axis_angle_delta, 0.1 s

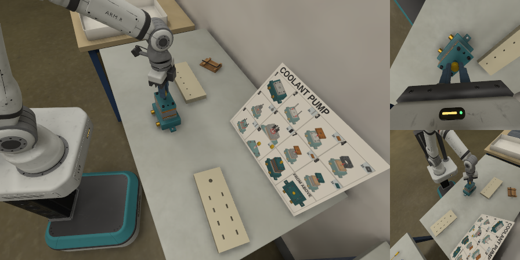R 485 178 147, 1 0 -100, 39 92 0, 18. Base. Camera 526 -362 693, 9 56 -83, 100 -8 5

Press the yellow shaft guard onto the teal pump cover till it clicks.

position: 0.0 0.0 -0.4; gripper: 0.0
base: 0.0 0.0 0.0
